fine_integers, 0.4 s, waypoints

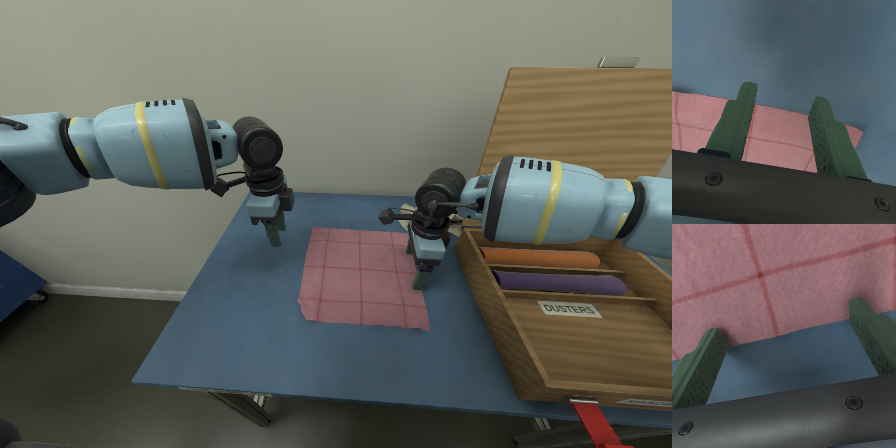R 550 -149 19, 0 -1 -100, 100 -1 0, 93. L 561 170 92, -1 0 -100, 100 4 -1, 40. Base. Head 5 42. Camera 208 7 449, 74 6 -67, 9 -100 0
55044,-14900,1882,22313,22031,-111,9274,56050,16963,9157,-21779,-22589,118,4046,0,0,0,860,7320

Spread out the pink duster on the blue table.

60882,-12489,4249,22126,22209,-96,5291,61307,11205,6644,-22145,-22245,89,4046,1,6,2,843,7316
